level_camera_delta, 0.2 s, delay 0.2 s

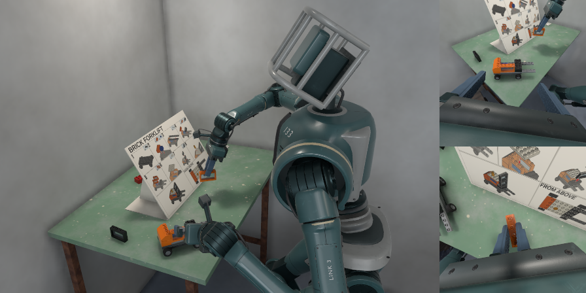R -65 688 1235, -34 94 -7, -21 0 98, 15. L -75 631 810, -30 49 82, 95 20 23, 110. Base. Camera 802, -1 43 90, 100 3 0

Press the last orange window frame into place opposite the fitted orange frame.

R464493404499493500485 L500500500 B500500500
